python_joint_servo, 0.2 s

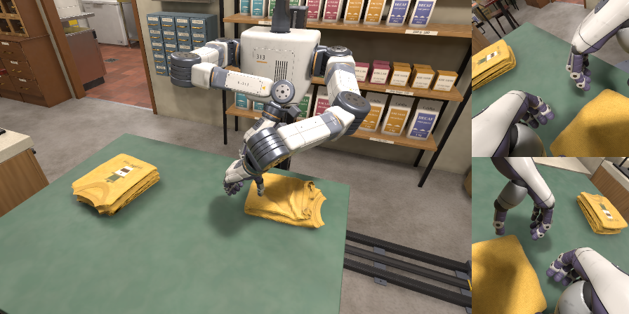R joints 94 1 -96 97 70 -103 147, 484 77 91, 4 20 -98, 65 -75 -13, 55, tips 15 12 124, 21 82 125, 4 82 125, -13 82 121, -27 84 109. L joints 82 14 -74 47 106 -96 -64, 609 80 82, -20 18 -96, 23 96 13, 55, tips 15 -12 124, 21 -82 125, 4 -82 125, -12 -82 121, -28 -84 109. Torso joints 583. Base. Camera 1149 258 592, -76 -31 -58, -37 93 0
right.servo_j([1.649, 0.021, -1.676, 1.698, 1.225, -1.805, 2.567])
right.gripper.move(0.055)
right.move_thumb(0.015, 0.012, 0.124)
right.move_index(0.021, 0.082, 0.125)
right.move_middle(0.004, 0.082, 0.125)
right.move_ring(-0.013, 0.082, 0.121)
right.move_little(-0.027, 0.084, 0.109)
left.servo_j([1.423, 0.251, -1.286, 0.820, 1.858, -1.669, -1.126])
left.gripper.move(0.055)
left.move_thumb(0.015, -0.012, 0.124)
left.move_index(0.021, -0.082, 0.125)
left.move_middle(0.004, -0.082, 0.125)
left.move_ring(-0.012, -0.082, 0.121)
left.move_little(-0.028, -0.084, 0.109)
torso.move(0.583)
base.move(0.000, 0.000, 0.000)

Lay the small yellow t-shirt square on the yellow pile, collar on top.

right.servo_j([1.620, 0.017, -1.688, 1.677, 1.210, -1.813, 2.647])
right.move_index(0.021, 0.081, 0.125)
right.move_little(-0.027, 0.085, 0.109)
left.servo_j([1.401, 0.251, -1.287, 0.839, 1.848, -1.646, -1.118])
left.move_ring(-0.012, -0.083, 0.121)
left.move_little(-0.027, -0.084, 0.109)
